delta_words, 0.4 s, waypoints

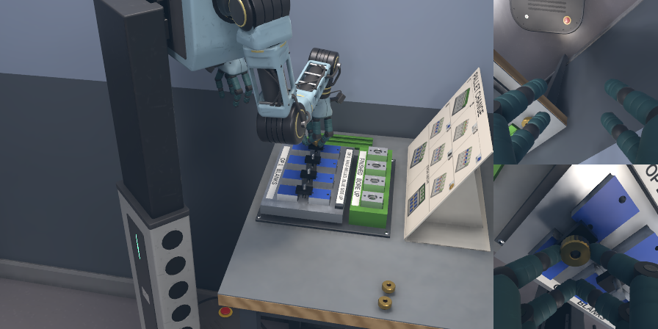R 149 875 1446, -12 99 -8, 55 0 -84, 19, tips 17 -18 130, 19 18 131, -19 5 126, -19 -5 126. L -60 818 1608, 0 100 0, -59 0 81, 52, tips 19 34 131, 19 -34 131, -19 -34 131, -19 34 131. Base. Camera 922, -2 55 84, 100 3 0

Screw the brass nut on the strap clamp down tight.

R left 1 up 1 away 8 cw 31 close 15t501533481i500454465m500470476r500531475 L right 0 tipaway 0 close 1i500500500m500500500r500500500 B500500500
